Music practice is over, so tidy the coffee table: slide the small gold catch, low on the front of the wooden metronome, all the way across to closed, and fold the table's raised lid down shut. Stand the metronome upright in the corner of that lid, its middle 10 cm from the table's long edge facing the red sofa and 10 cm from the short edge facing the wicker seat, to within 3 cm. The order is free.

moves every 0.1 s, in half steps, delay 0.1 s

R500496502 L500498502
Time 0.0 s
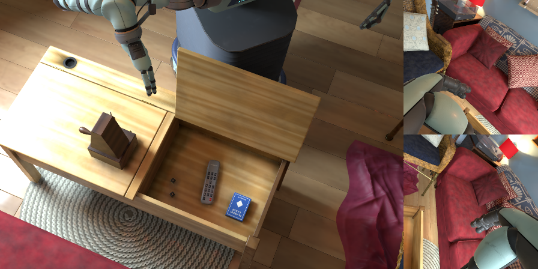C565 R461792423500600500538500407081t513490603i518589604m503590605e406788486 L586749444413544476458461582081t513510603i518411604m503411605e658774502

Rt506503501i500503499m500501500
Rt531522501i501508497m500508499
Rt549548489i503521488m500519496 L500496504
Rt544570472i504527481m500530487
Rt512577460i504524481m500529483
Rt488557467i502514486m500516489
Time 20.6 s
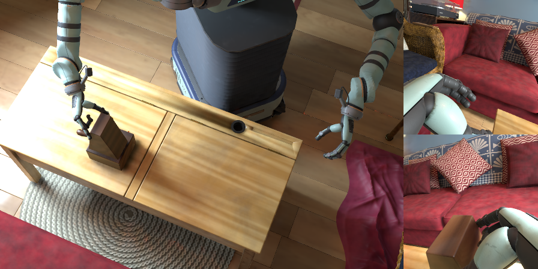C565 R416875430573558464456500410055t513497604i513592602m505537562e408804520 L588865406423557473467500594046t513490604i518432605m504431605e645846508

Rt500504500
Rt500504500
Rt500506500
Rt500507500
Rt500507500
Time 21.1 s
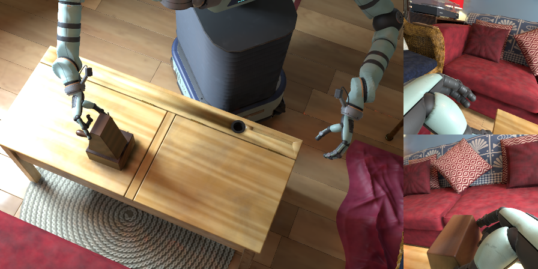C565 R416875430573558464456500410048t513504605i513593602m505537562e408804520 L588865406423557473467500594046t513490604i518432605m504431605e645846508

Rt500509500i500488504
Rm500500498
Rt500507500i500487505
Rt501508500i500487505m500500497
Rt501510500i500485505
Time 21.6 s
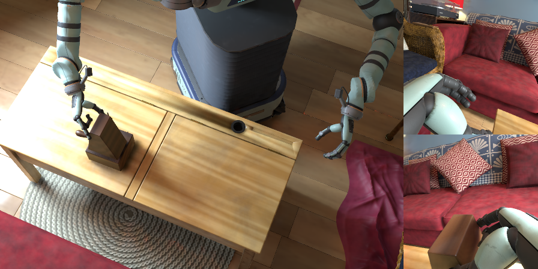C565 R415875430573558464456500410046t513506605i513593602m505537561e408804520 L588865406423557473467500594046t513490604i518432605m504431605e645846508

Rt501512499m500500498
hold
Rt501514499i500484505m500500499
Rt501515499i500483505m500500499
Rt501516499i500481505m500500499
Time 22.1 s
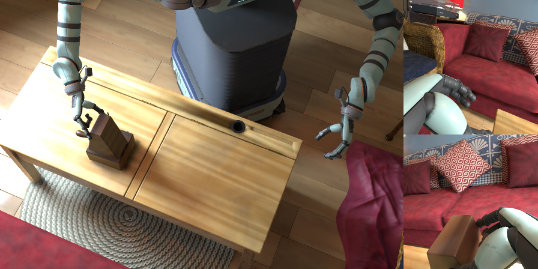C565 R415875430573558464456500410046t513506604i513592603m505537558e408804520 L588865406423557473467500594046t513490604i518432605m504431605e645846508

Rt501518499i500480505m500500499
hold
Rt501520498i499479505m500500499
Rt502521498i500478505m500500499
Rt502522497i500476505
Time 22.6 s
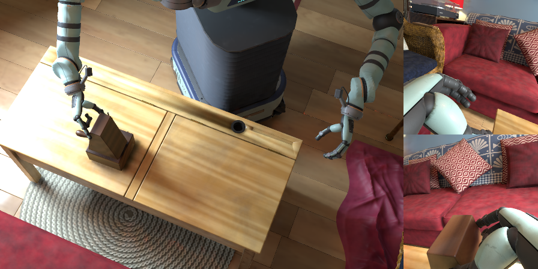C565 R415875430573558464456500410046t513506605i513592603m505537557e408804520 L588865406423557473467500594046t513490604i518432605m504431605e645846508

Rt502523497i501475505m500500499
Rt501524496i500474505m500500499
Rt501526496i500473505
hold
Rt501528495i501471505m500500499
